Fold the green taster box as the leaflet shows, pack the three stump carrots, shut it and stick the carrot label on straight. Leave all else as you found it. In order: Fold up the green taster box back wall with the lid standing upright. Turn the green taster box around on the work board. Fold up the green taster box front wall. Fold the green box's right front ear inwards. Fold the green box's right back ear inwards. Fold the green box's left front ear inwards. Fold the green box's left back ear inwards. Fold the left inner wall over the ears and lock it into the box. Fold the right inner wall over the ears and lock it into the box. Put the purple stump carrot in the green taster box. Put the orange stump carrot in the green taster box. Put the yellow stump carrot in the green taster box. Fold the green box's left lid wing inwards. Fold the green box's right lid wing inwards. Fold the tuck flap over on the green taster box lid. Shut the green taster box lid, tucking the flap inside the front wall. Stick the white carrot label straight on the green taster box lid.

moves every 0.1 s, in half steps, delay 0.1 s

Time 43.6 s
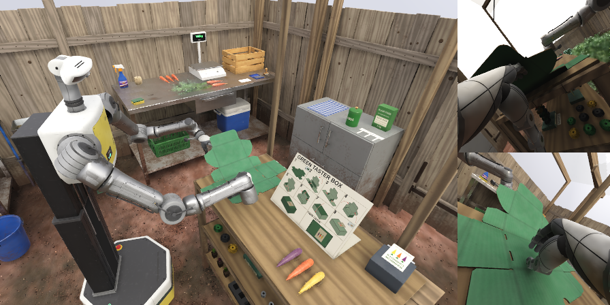C535 R517731508499585553498447584022t516536633i525574635m506574635r489575631e442693429 L477728571541580457444559558104t506539614i525358612m506358612r489357608e359705598

Rt494465502 L549468415514500512500
Rt494464501 L551476413517500515500m500499500
Rt494463501 L553488411520500519500
Rt494463501 L553500411522500520500
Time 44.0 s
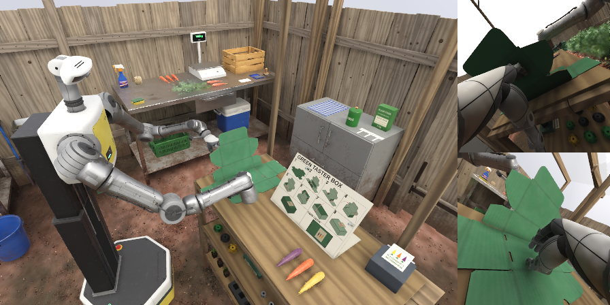C535 R517731508499585553498447585023t516534633i525574635m506574635r489575631e442693429 L486721554533588465440548564104t506539614i524359612m506357612r489357608e372703597

Rt494462501 L550514417522500520500i501499499
L543522427522500518500i501499500
Rt494461500 L534524441519500515500
L524522457514500510500
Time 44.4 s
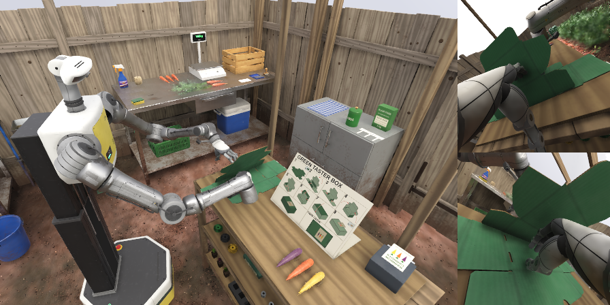C535 R517730509499584553498447584024t516533633i525574635m506574635r489575631e442693429 L496723538519596479434529570104t506539614i525357611m506357612r489357608e389700589

L514514477507500505500
Rt497488503i500495499m500499500
Rt499509498i499487496m500496498
Rt502525490i498480493m500491496
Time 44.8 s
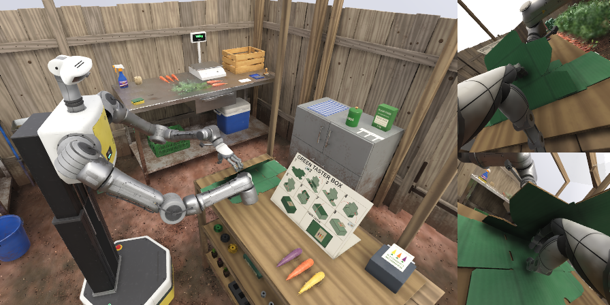C535 R517731508499584554499446584021t516535631i525573635m506572635r489575631e442693429 L499725533517597483434524571104t506539614i525360613m506357612r489357608e394699585

Rt502525490i498483494m500491497 Li501496498
Rt500511496i499495498m500496499
Rt498499502i500500501m500503502 Li500497498
Rt497492504i500503501m500506502
